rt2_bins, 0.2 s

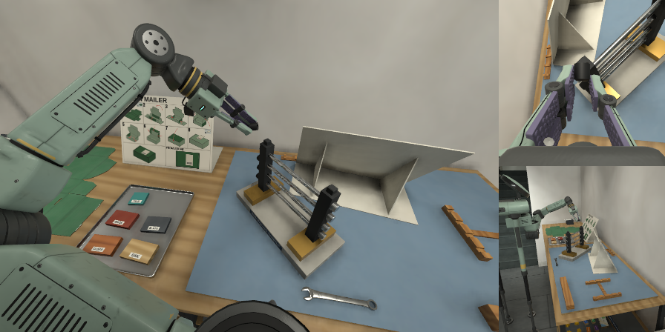R 682 27 319, 15 -70 -69, -95 9 -30, 19. Base. Camera 240 3 562, 75 3 -66, 3 -100 0

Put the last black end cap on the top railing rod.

0 145 124 123 138 123 102 255 128 128 128
